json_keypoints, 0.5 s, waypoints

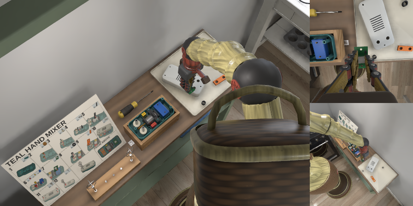R 532 1 182, 1 -1 -100, 37 -93 1, 15. Base. Camera -38 339 1439, 39 -13 -91, -33 -94 -1
{"arm": {"points": [530.4, 2.1, 302.2, 525.2, 17.5, 182.0, 538.2, -15.5, 182.4]}, "base": [0.0, 0.0, 0.000]}

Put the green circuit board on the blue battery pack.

{"arm": {"points": [499.9, 117.2, 294.0, 495.0, 131.8, 173.9, 506.3, 103.1, 174.0]}, "base": [-0.1, -0.1, 0.000]}
